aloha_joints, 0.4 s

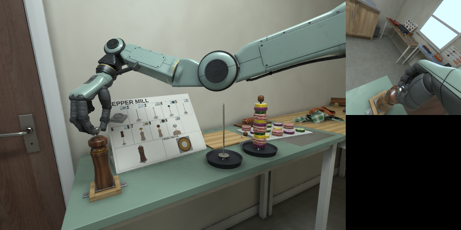R joints -1 68 44 36 -99 -65, 811 135 208, 0 0 -100, 23 97 0, 16, tips 20 37 148, 31 72 150, 8 73 149, -14 51 67. Torso joints 589. Base. Camera 404 488 325, 40 -90 -19, -92 -39 -6
[-0.016, 1.184, 0.769, 0.631, -1.732, -1.142, 0.14, 0.020, 0.037, 0.148, 0.031, 0.072, 0.150, 0.008, 0.073, 0.149, -0.014, 0.051, 0.067, 0.589, 0.000, 0.000, 0.000]

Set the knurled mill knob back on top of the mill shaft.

[-0.015, 1.182, 0.769, 0.632, -1.731, -1.144, 0.02, 0.021, 0.048, 0.145, 0.029, 0.066, 0.148, 0.008, 0.067, 0.147, -0.014, 0.051, 0.067, 0.589, 0.000, 0.000, 0.000]
